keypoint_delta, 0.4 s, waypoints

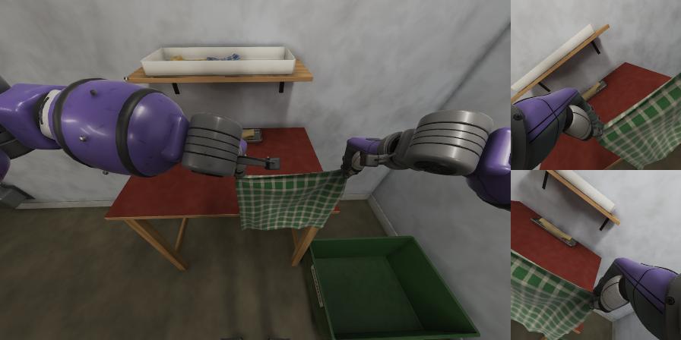R 237 322 308, 0 99 10, 0 -10 99, 0, tips 14 39 125, 18 50 125, 4 49 126, -12 47 122. L -40 321 299, 0 100 10, 0 10 -100, 0, tips 15 -44 124, 22 -51 125, 4 -51 126, -13 -47 122. Base. Head 0 46. Camera 582, 0 72 70, 100 0 0

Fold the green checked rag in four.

R500503506t504525490i501485494m501492496r500500500 L500503506t502478490i498512495m501508496r500499500
